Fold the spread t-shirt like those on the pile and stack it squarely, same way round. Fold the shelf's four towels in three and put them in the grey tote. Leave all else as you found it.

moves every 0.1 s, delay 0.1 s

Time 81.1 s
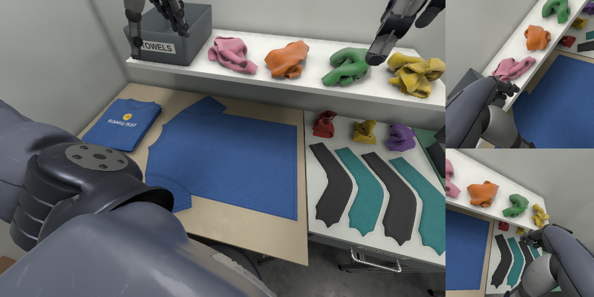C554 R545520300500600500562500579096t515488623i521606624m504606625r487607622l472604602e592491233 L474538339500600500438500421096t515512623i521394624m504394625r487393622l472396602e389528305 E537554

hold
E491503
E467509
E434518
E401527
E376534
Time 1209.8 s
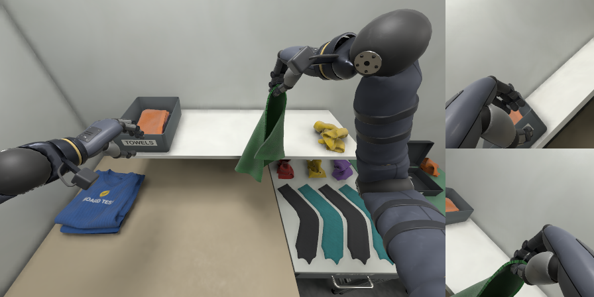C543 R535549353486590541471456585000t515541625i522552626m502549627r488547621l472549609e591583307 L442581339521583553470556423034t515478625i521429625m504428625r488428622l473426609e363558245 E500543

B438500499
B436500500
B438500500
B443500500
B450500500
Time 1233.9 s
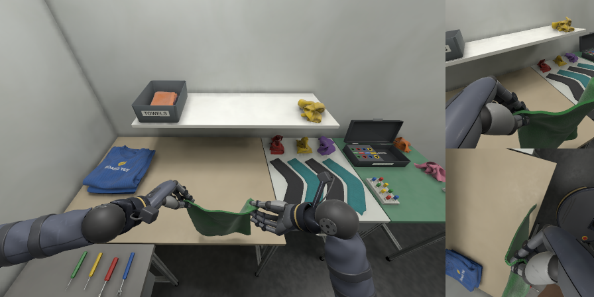C543 R526622316415525546532594508000t515543624i522552626m502549627r488547621l472549609e575637233 L476622319556582510487521403000t516459625i522447627m505449626r488453622l472451609e370579263 E500543

hold
hold
hold
hold
hold
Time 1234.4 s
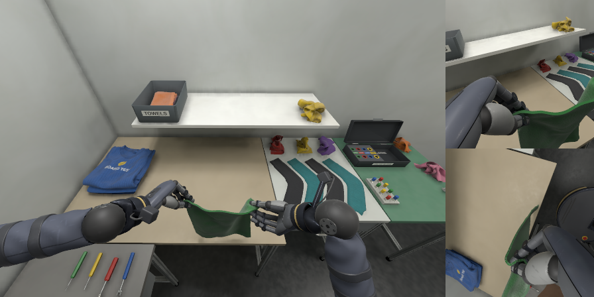C543 R526622316415525546532594508000t515543624i522552626m502549627r488547621l472549609e575637233 L476622319556582510487521403000t516459625i522447627m505449626r488453622l472451609e370579263 E500543

hold
hold
hold
R500500498500499500500 L500500499
R500500497500498501500 L500500498
R500500496500497501500 L499500496
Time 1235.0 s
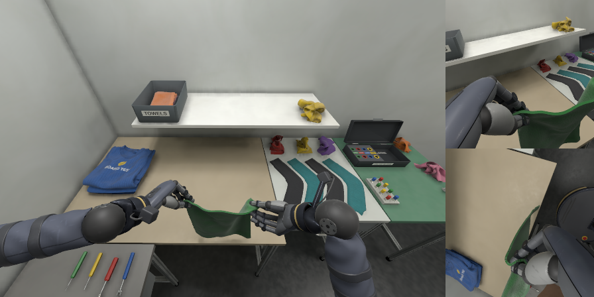C543 R526622316414525545532594508000t515543624i522552626m502549627r488547621l472549609e575637233 L476622318556582510487521403000t516459625i522447627m505449626r488453622l472451609e370579262 E500543

R501501496500496501500 L499501494
R501502495501496501500 L499502494
R501503494501495501500 L500502494
R501503493500494501500 L500503493
R501504494500494502500 L499504493
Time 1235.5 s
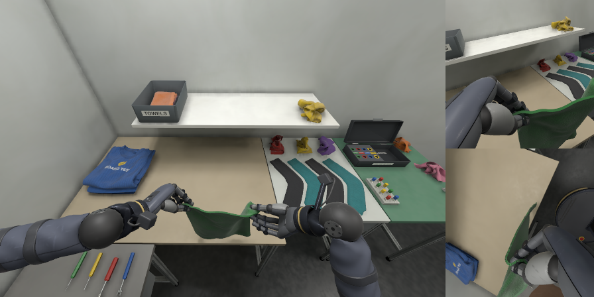C543 R526622314411523540530595511000t515543624i522552626m502549627r488547621l472549609e577637231 L475622316556582510487521403000t516459625i522447627m505449626r488453622l472451609e369579261 E500543

R501505494501495502500 L499505494
R500506494501495501500 L500506493
R500506494500495501500 L500506493
R500507494500496501500 L500507494
R500510493 L500510494
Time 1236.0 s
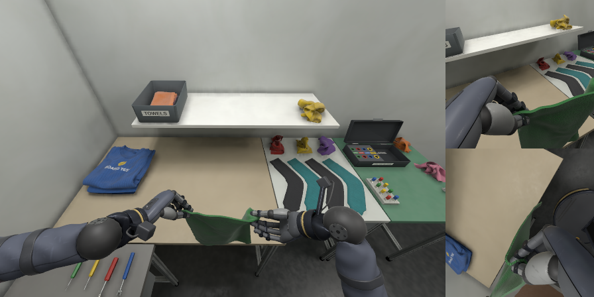C543 R526625310407520530526596515000t515543624i522552626m502549627r488547621l472549609e580636227 L475625312556582510487521403000t516459625i522447627m505449626r488453622l472451609e369580259 E500543

R500513492500499500500 L500513493
R500515492 L500515493
R500517494 L500517494
R500517496500501500500 L500517496
R500516498500502499500 L500517499
